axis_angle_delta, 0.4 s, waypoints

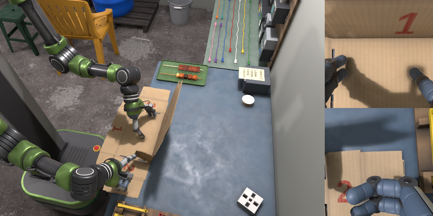R 570 -231 802, 33 10 -94, 1 -99 -10, 64, tips 0 -102 127, 12 -21 98, -12 -22 97. L 568 36 801, 37 -1 -93, -11 -99 -4, 99, tips 0 58 146, 12 -58 147, -12 -57 147. Base. Camera 797 -524 1684, -16 59 -79, 97 22 -4

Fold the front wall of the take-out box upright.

right position: -9.8 3.4 0.6; rotation: 0.60 -0.57 -0.55 9.3; gripper: 6.4; thumb: 0.0 -0.1 -0.1; index: 0.0 0.0 0.0; middle: 0.0 0.0 0.1
left position: -0.2 0.1 -1.7; rotation: 0.98 0.18 0.04 2.4; gripper: 10.7; thumb: 0.0 0.8 -0.1; index: 0.0 0.0 0.0; middle: 0.0 0.0 0.0
base: 0.0 0.0 0.0
